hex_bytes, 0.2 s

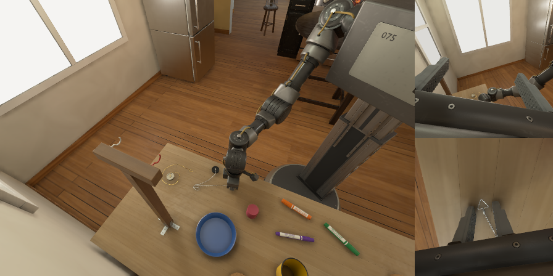R 82 800 382, 0 100 0, -17 0 -98, 28. L 392 128 209, -75 7 65, 62 39 68, 110. Camera 812, -3 77 64, 100 4 0

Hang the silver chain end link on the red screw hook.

80080180D800800800C4F800800800800800800000
